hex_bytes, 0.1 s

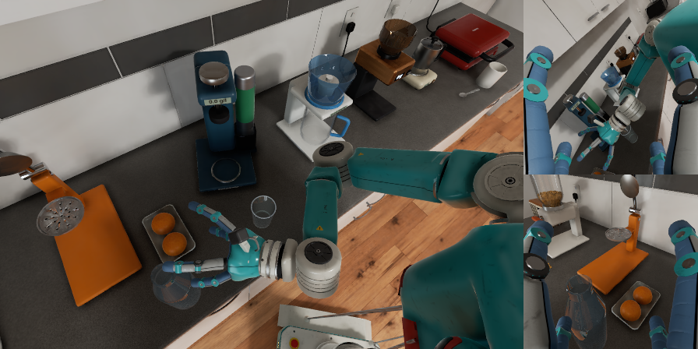R -96 467 140, -95 24 22, 33 69 65, 126, tips 0 -73 123, 73 0 123, 0 72 124, -72 0 123. L 45 213 -146, 41 7 91, 90 -18 -39, 126, tips 0 73 123, 73 0 123, 0 -73 123, -73 0 123. Camera 772, 4 85 53, 100 -5 0

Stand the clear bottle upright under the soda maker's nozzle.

79377B81E82F7DB7FB000800800800800800800800800800800800800800800800800800800000800800800800800800800800800800800800
